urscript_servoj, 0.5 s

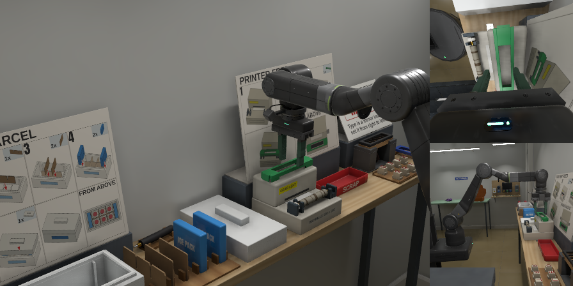R joints 10 44 45 0 90 -93, 669 -168 161, 0 0 -100, 99 -12 0, 52. Torso joints 372. Camera -147 1123 780, 60 -71 -35, -77 -64 -1
servoj([0.1658, 0.7744, 0.7925, 0.0003, 1.5729, -1.6159])
rq_move(135)
set_torso([0.372])

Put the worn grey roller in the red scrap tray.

servoj([0.1719, 0.6136, 1.1518, 0.0002, 1.3758, -1.6219])
